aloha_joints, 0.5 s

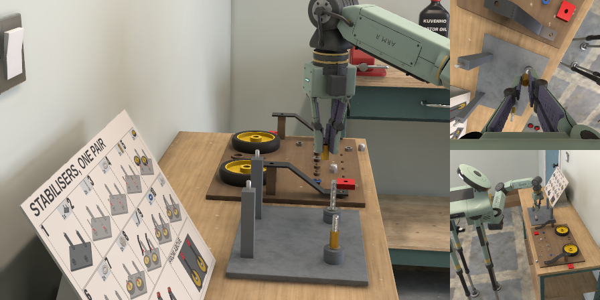R joints -75 109 64 109 63 106 34, 618 110 163, 1 0 -100, -97 -24 -1, 13. Torso joints 579. Base. Camera 785 1391 551, 2 -95 -30, -100 -2 0
[-1.308, 1.899, 1.114, 1.900, 1.100, 1.856, 0.589, 0.10, 0.579, 0.000, 0.000, 0.000]

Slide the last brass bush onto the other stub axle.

[-1.400, 1.921, 1.138, 1.943, 1.075, 1.815, 0.646, 0.06, 0.580, 0.000, 0.000, 0.000]
